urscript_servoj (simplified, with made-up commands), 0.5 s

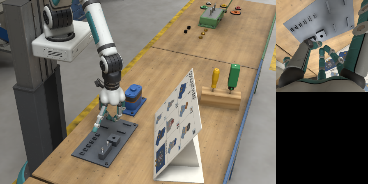R joints 42 34 105 0 41 -44, 453 -350 135, 0 0 -100, 100 4 0, 9, tips 0 -12 146, 112 -37 129, 7 10 146, -7 10 146, -112 -37 130. Torso joints 809. Base. Camera 853 -1444 1020, -22 81 -55, 96 28 3
servoj([0.7289, 0.5925, 1.8329, 0.0046, 0.7127, -0.7726])
rq_move(241)
set_thumb([0.000, -0.012, 0.146])
set_index([0.112, -0.037, 0.129])
set_middle([0.007, 0.010, 0.146])
set_ring([-0.007, 0.010, 0.146])
set_little([-0.112, -0.037, 0.130])
set_torso([0.809])
set_base([0.000, 0.000, 0.0000])

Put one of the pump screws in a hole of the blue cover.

servoj([0.7434, 0.6129, 1.8054, 0.0017, 0.7187, -0.7856])
rq_move(231)
set_thumb([0.000, -0.016, 0.147])
set_index([0.113, -0.037, 0.129])
set_middle([0.010, 0.014, 0.147])
set_ring([-0.010, 0.014, 0.147])
set_little([-0.114, -0.037, 0.128])
set_base([0.000, 0.000, 0.0001])
